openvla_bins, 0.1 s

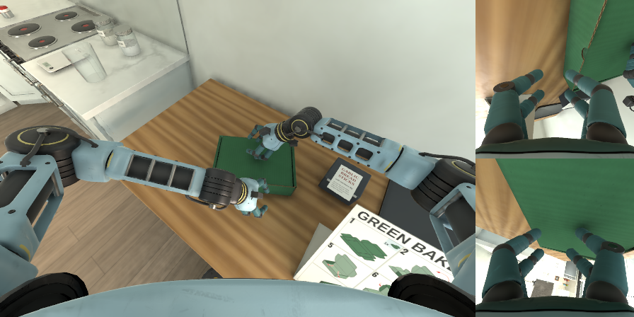R 59 -48 677, -54 21 81, -11 94 -32, 49, tips 18 -27 131, 19 38 132, -19 27 131, -19 -26 131. L 66 120 573, 49 28 82, 14 -96 24, 32, tips 19 23 132, 19 -25 132, -19 -25 132, -19 25 131. Base. Head 0 56. Camera 642, 0 -56 -83

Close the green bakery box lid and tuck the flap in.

128 125 124 126 133 125 103 128 128 128 128 121 128 128 128 128 128 128 128 129 127 126 123 137 128 41 128 120 127 128 140 126 128 140 126 128 116 126 128 128 128 128 128
